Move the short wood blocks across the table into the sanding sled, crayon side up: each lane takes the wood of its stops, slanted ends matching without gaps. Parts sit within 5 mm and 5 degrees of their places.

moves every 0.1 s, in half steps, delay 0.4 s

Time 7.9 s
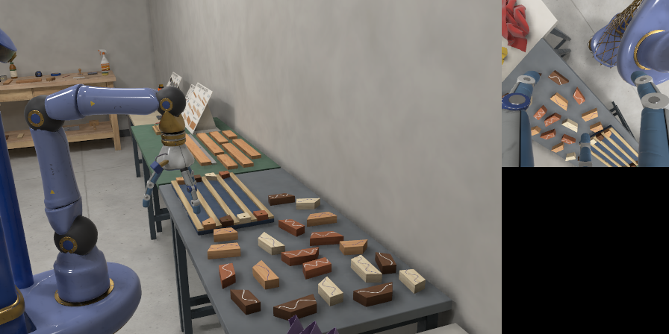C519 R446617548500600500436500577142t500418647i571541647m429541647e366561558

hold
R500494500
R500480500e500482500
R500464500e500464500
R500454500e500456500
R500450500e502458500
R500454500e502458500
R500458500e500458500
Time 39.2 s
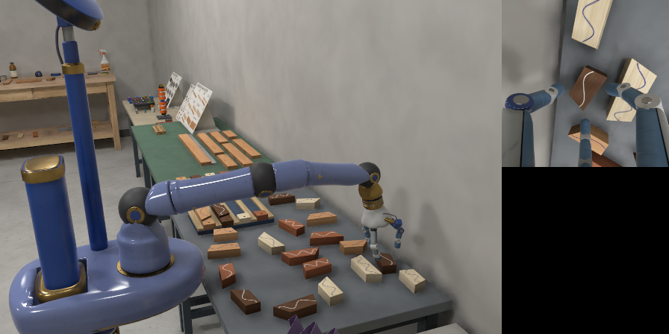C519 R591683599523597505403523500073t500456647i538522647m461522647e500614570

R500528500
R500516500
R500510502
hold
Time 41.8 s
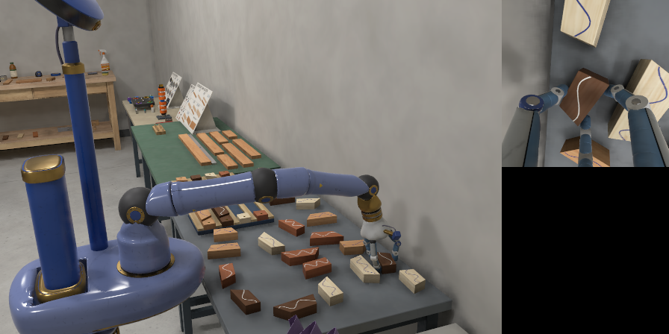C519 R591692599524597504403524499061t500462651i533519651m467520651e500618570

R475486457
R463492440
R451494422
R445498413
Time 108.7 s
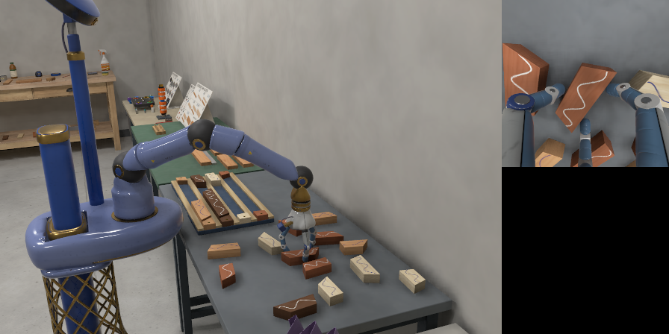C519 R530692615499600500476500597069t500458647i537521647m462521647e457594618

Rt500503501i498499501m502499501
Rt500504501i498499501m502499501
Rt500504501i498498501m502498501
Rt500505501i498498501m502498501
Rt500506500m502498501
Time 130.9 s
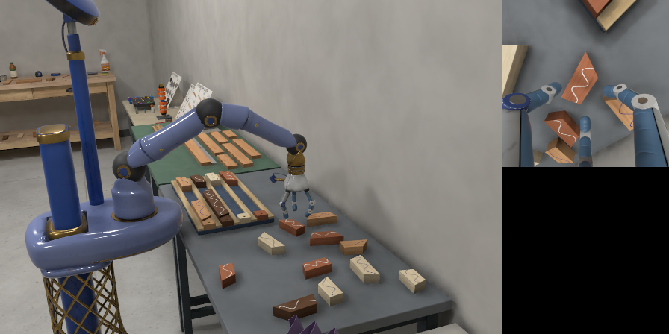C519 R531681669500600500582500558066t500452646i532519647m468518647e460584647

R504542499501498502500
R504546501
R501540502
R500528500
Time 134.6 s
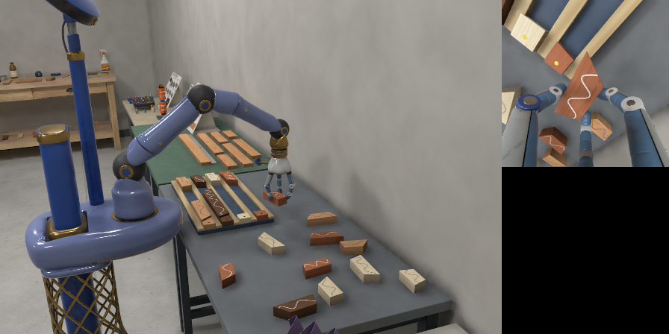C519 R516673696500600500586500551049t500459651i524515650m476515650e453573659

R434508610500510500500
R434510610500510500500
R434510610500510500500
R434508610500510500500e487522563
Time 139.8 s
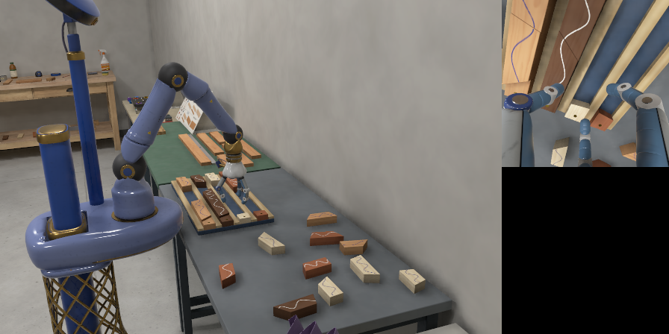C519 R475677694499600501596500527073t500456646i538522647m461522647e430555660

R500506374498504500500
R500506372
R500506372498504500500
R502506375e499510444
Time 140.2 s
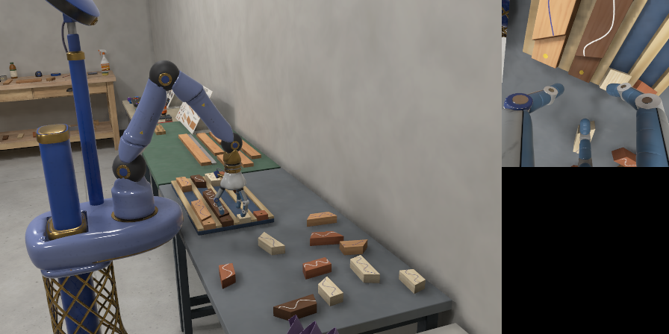C519 R475678666499600501597500524073t500456646i538522647m461522647e426553650

R500506374498504501500
R500506374498504500500
R500504372498504500500
R500504374498504500500
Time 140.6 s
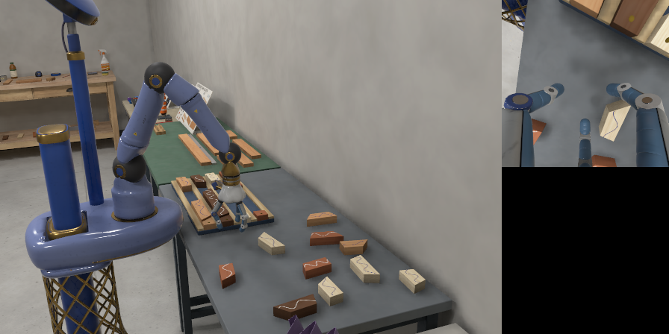C519 R475679639500600501598500522073t500456646i538522647m461522647e424553640

R500502389
R499502409498502500500
R499500438498502500500
R501500463
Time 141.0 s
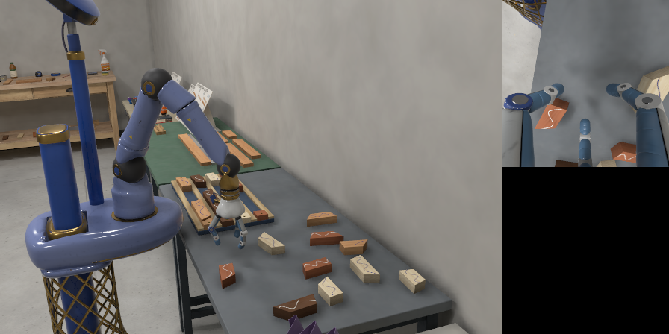C519 R475680612500600501598500519073t500456646i538522647m461522647e424556627

R500500484
hold
hold
hold
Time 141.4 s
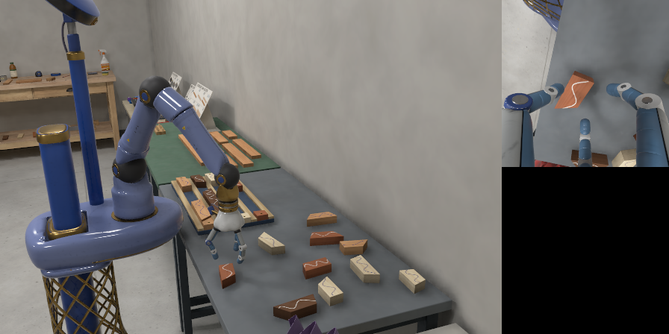C519 R475681592500600501598500517073t500456646i538522647m461522647e424560618

hold
Rt500496500i496497500m505498500
hold
Ri496498500m505498500
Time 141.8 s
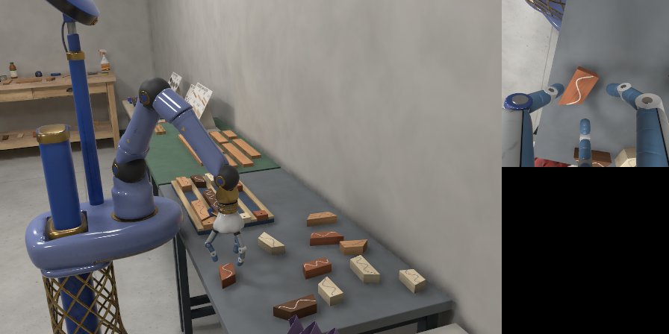C519 R475681590500600500599500517073t500456646i538522647m461522647e424561617

Ri496498500m505497500
Ri496498500m505497500
Ri496498500
Ri497498500
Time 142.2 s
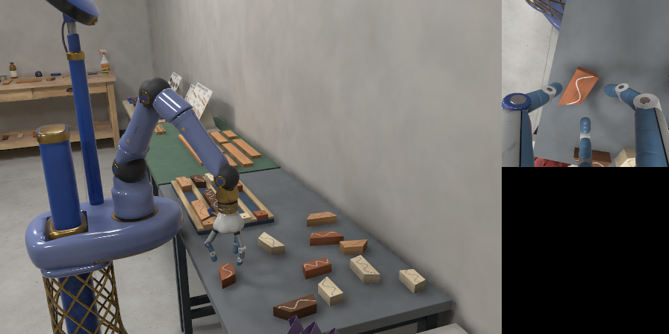C519 R475681590500600500599500517070t500452646i535520647m465520647e424561617

hold
hold
R504522501502500500500
R506542501
R504546501
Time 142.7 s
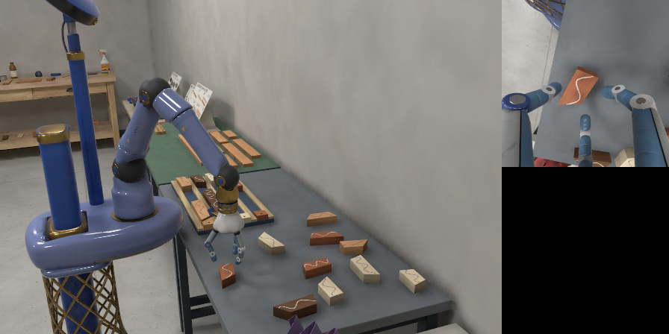C519 R475681590500600500599500517062t500452646i530517647m470517647e424561617

R502538500
R500528500
R500518500
R500508500
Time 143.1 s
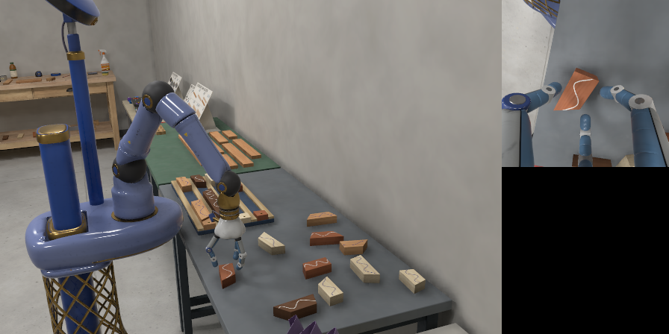C519 R476687590499600501599500517061t500452646i529517647m471517647e427563615

hold
hold
hold
Rt500506501i498499501m502498501
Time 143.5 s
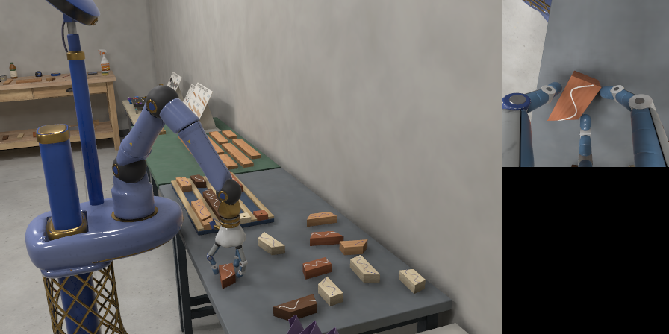C519 R476692590500600501599500517061t500452646i529517647m471517647e430567613

Rt500503502
Rt500503502i498499501m502499501
Rt500503502i498499501m503499501
Ri498499501
Rt500504501i498499501m503499501
Rt500505501i498499501m503498501
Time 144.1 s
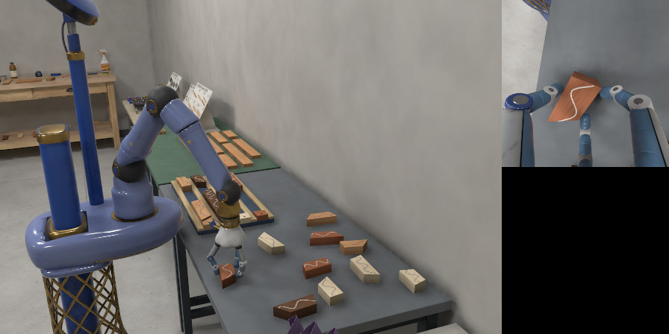C519 R476692590500600501599500517057t500455648i528516647m472516648e430567613

Rt500506500m503498500
Rt500507500i498498501m503497500
Ri498497500m504496499
Ri498496500
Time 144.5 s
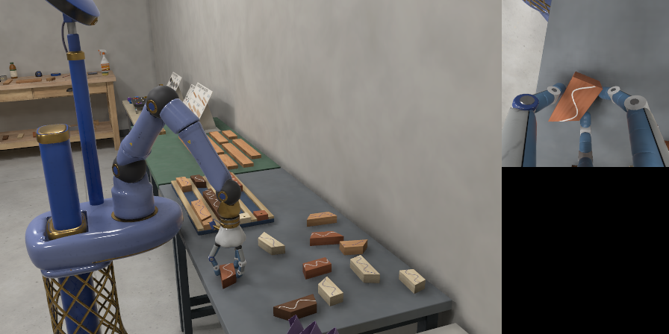C519 R476692590500600501599500517052t500458650i526516649m475515649e430567613

Rm503496499
R500498500m502496499
R500490500
R500476500
R500456500
R501442502
R501438515
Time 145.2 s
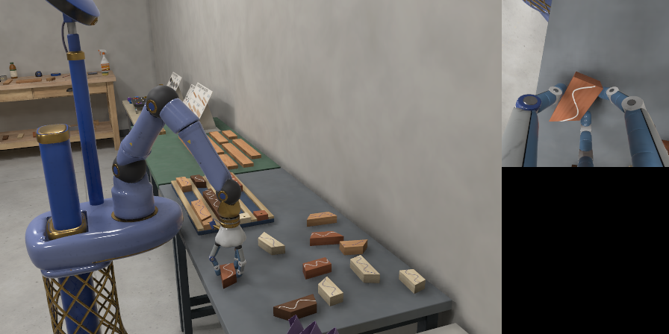C519 R476692590500600501599500517050t500459651i526515650m476515650e430567613

R501442531500498500500
R501456562
R505472590502498500500
R506484613502496500500
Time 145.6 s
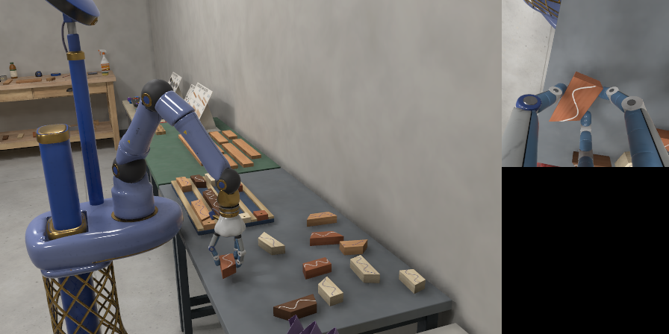C519 R476682591500600501599500517050t500459651i526515650m476515650e426562616

R506490627500496500500
R507494633500496500500
R505496633502496500500e498490543
R505498631502496500500e501494537
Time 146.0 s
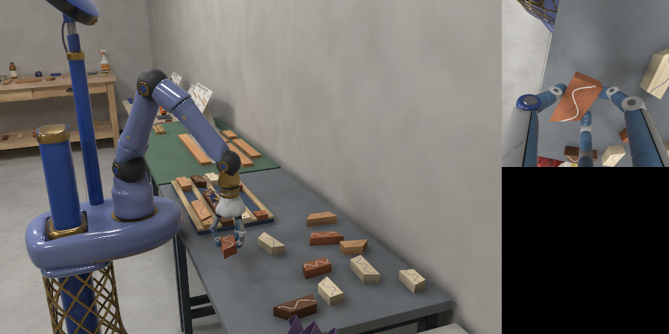C519 R476674606500600501598500519050t500459651i526515650m476515650e421556626

R505500631502496500500
R507500633502496500500
R506500635500496500500
R505502633500496500500
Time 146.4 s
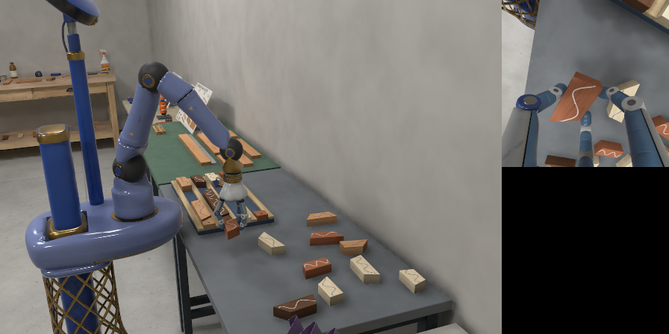C519 R477673634500600500598500522050t500459651i526515650m476515650e420552637

R507504633502496500500
R507506633502496500500
R507506633502494500500
R505506633
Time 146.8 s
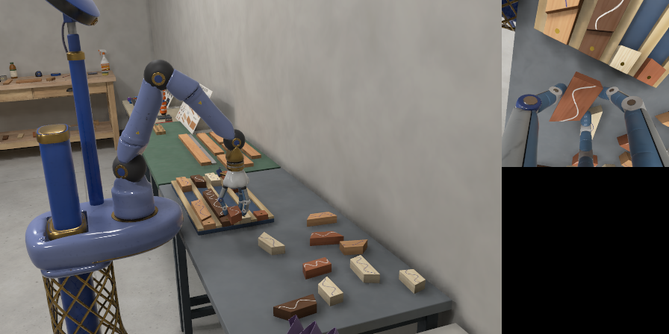C519 R478673663500600499597500524050t500459651i526515650m476515650e423552647

R505508633502496499500
R507508633500496498500
R507508633500496500500e539538561
R505506631502496500500
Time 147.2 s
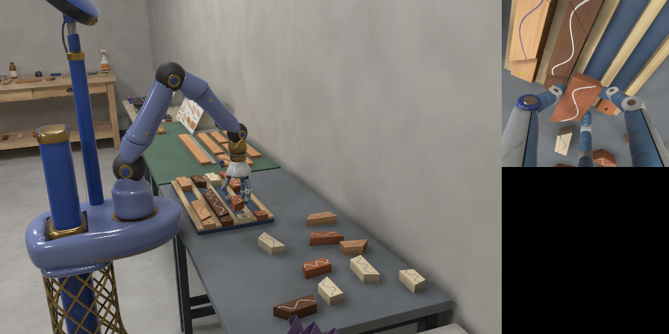C519 R479674691499600500596501528050t500459651i526515650m476515650e430555657

R506504629502496499500
R505504616502496499500
R504502596502496499500
R505500565
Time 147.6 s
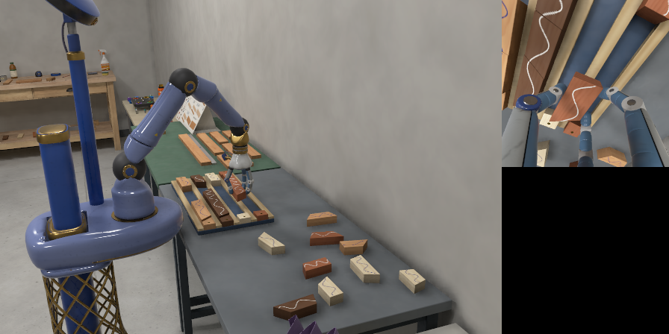C519 R480676716499600499595501530050t500459651i526515650m476515650e438562670

R503502538
R502510517
R501520504
R500526500
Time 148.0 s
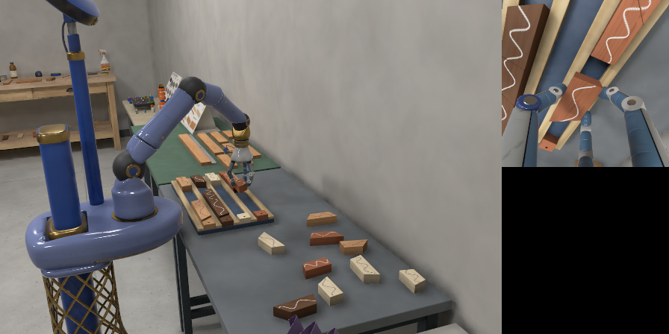C519 R481676741499600499595501533050t500459651i526515650m476515650e443571684

R500526498
hold
R500504500
hold
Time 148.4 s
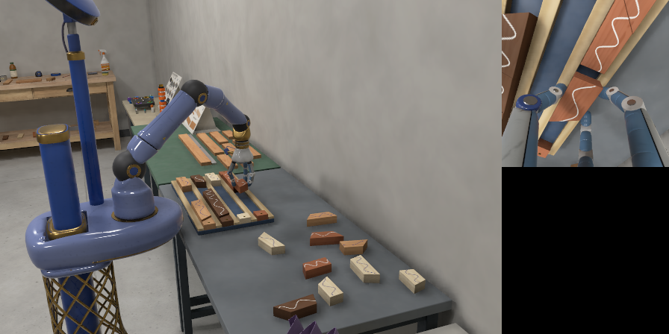C519 R481680746499600500594501533050t500459651i526515650m476515650e444574688

hold
R500504508501500502500
R498512516
R499518514501498502500
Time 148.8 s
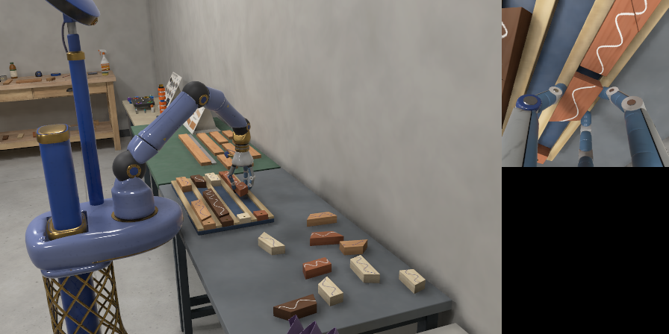C519 R481682746500600500594500533050t500459651i526515650m476515650e445576688

R499516506
R498512501
R497510503
R499508504
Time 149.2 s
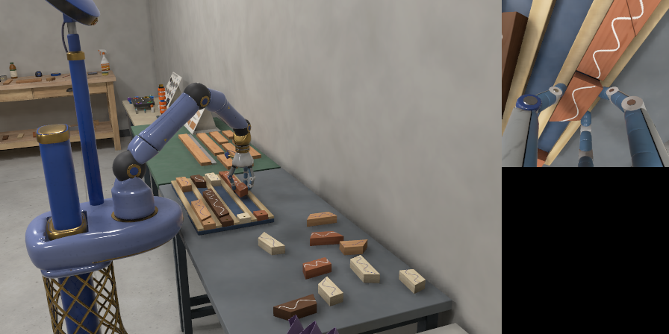C519 R481684749498600501594501533050t500459651i526515650m476515650e446577689

R500506500
hold
R500500500
hold
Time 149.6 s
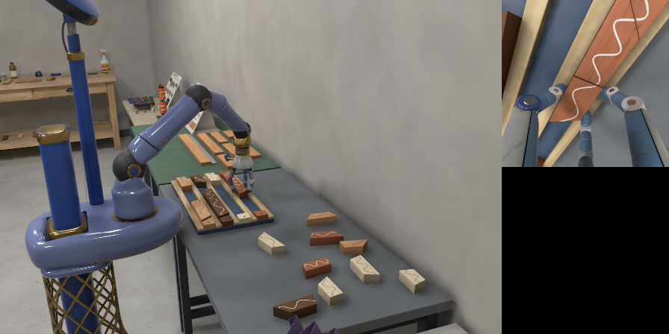C519 R481687749498600501594502534050t500459651i526515650m476515650e447579691

hold
Rt500503500i499498500m501498500
Rt500501500i501500500m501500500
Rt500499500m499500500
R498498500t500498500i502501500m498501500
R498492500t500498500i502501500m497501500
R498484500t500497499i503502499m497501499
R499476498t500498498i507504498m493503498
R500472498500502500500t500497497i509504497m490504498
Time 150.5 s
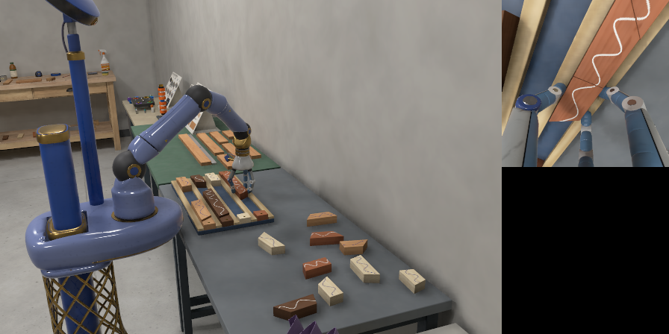C519 R481688750498600501594502534052t500457651i526516650m476516650e447580691

R508472494500510500500t500495497i510505497m488506498
R518476484500520498500t500498498m492504498
R537482468500538498500t500502499i503502499m496502499
R554488454501558496500t500504500i501500500
